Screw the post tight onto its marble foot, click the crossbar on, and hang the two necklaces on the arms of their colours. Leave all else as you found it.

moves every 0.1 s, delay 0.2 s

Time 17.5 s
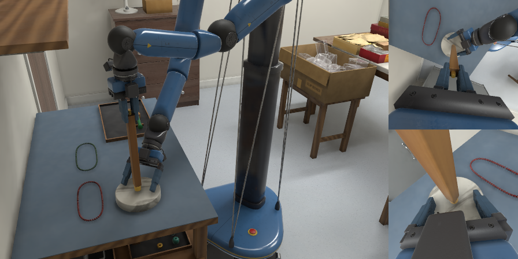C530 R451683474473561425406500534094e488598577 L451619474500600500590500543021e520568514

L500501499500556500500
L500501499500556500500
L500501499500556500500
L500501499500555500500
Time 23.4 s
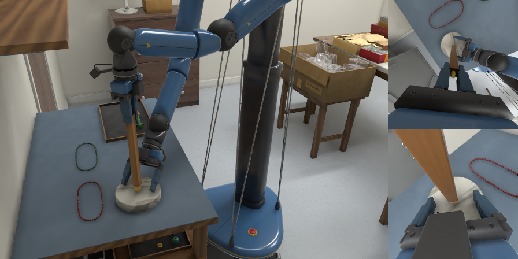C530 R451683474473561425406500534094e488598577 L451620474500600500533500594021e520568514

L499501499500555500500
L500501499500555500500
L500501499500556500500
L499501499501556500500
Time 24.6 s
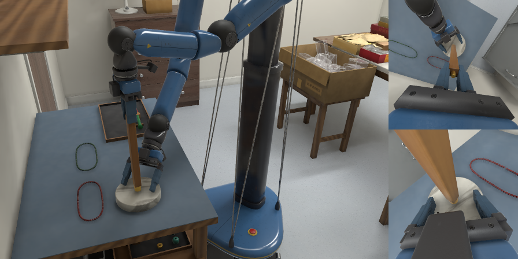C530 R451683474473561425406500534094e488598577 L451620474500600500540500408021e520569514

L500501498500556499500
L501501498500556500500
L501501498500555500500
L500501498499555500500
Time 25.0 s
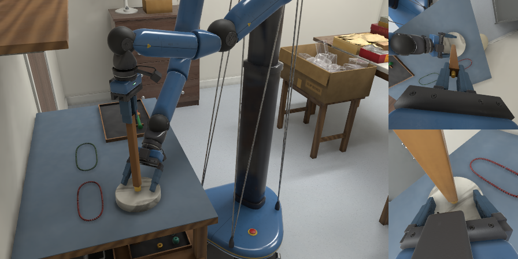C530 R451683474473561425406500534094e488598577 L451620474500600500456500410021e520568514

L500501498499555500500
L500501498499556500500
L500501498499556500500
L500501498499543500500
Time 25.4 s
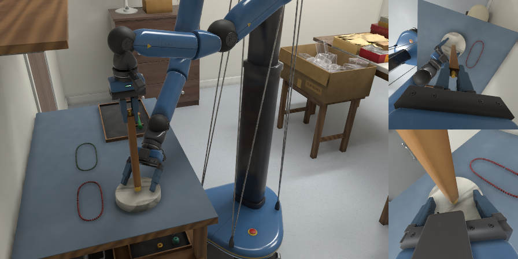C530 R451683474473561425406500534094e488598577 L451620475500600501404500474021e520568514

L500501498499520500500
hold
hold
L499501498499500500521
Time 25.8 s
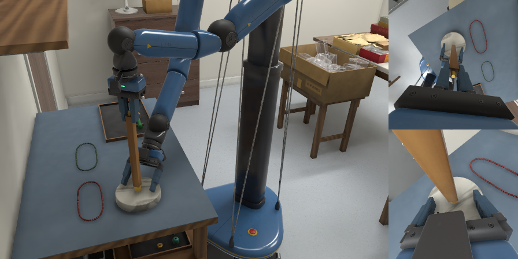C530 R451683474473561425406500534094e488598577 L451620475500600500405500532021e520568514

hold
hold
hold
L499501499500500500500
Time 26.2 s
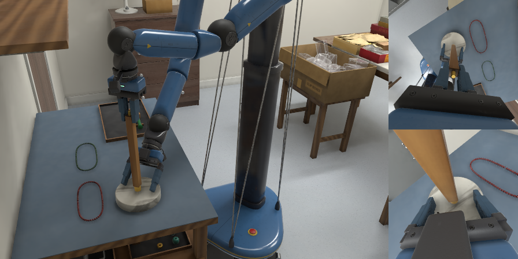C530 R451683474473561425406500534094e488598577 L451620474500600500406500534031e520568514

hold
L499500499500496500500
L499500499500476500500
L499500499500455500500
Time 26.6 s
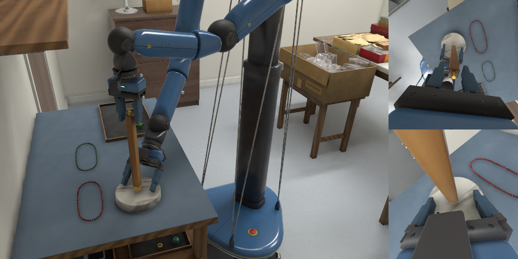C530 R451683474473561425406500534094e488598577 L451620474500600500406500534042e520568514

L500500499500446500500
L500500499500445500500
L499501499500445500500
L499501499500444500500
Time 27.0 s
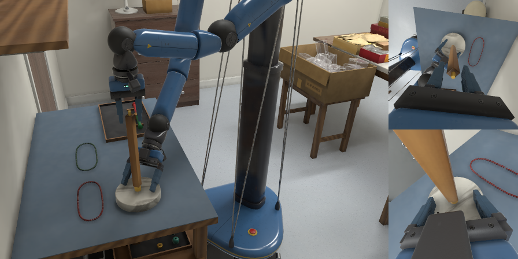C530 R451683474473561425406500534094e488598577 L451620474500600500406500467042e520569514

L499501500500444500500
L500501500501444500500
L500501499501444500500
L499500499500445500500
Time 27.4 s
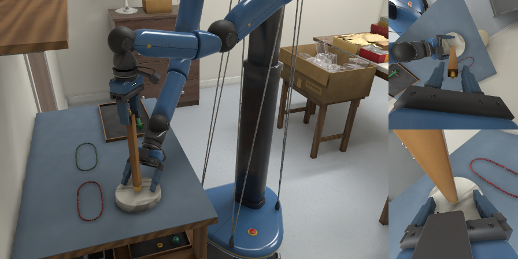C530 R451683474473561425406500534094e488598577 L451620474500600500463499407042e520569514

L499500499500445500500
L499501499500444500500
L500501499501444500500
L499500499501445500500
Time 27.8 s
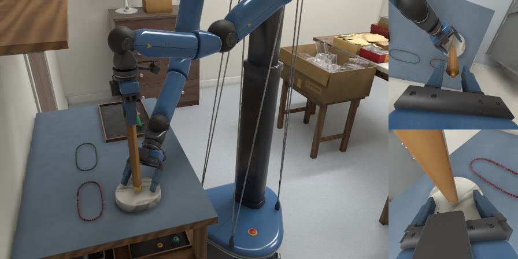C530 R451683474473561425406500534094e488598577 L451620474500600500546500411042e520569514

L499500499500444500500
L499501499500444500500
L500501500500444500500
L500500499500444500500
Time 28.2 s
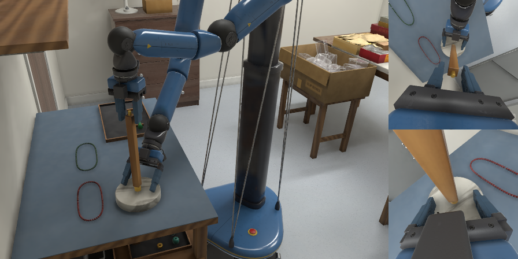C530 R451683474473561425406500534094e488598577 L451620474500600500597500477042e520568514

L499500499500445500500
L499501499500445500500
L499501499500444500500
L499501499500448500460
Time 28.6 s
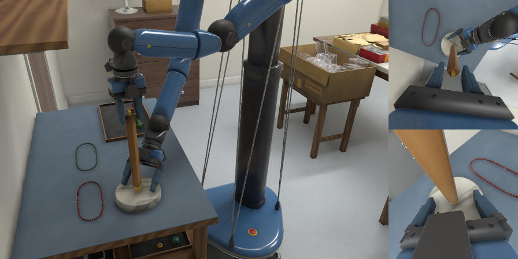C530 R451683474473561425406500534094e488598577 L451620474500600500581500558042e520568514

L499500499500468500460
L500500499500489500460
hold
L500501500500500500462
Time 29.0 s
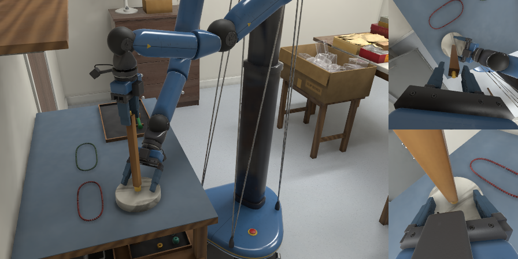C530 R451683474473561425406500534094e488598577 L451620474500600500533500594042e520568514

L499501500
L499501499500505500500
L499501498500524500500
L499501499500545500500
